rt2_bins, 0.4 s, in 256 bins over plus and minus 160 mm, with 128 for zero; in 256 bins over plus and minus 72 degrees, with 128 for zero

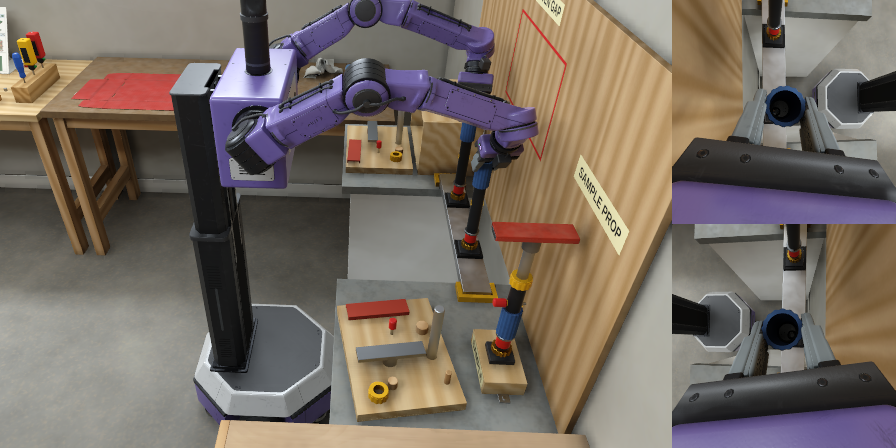R 615 -125 1106, -9 57 -82, 99 17 1, 40. L 616 122 1110, -9 -57 -81, -99 17 -1, 40. Base. Camera 283 -1321 1808, -2 80 -60, 100 4 1

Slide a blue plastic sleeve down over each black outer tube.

0 128 128 93 128 128 128 254 128 128 93 128 128 128 253 128 128 128
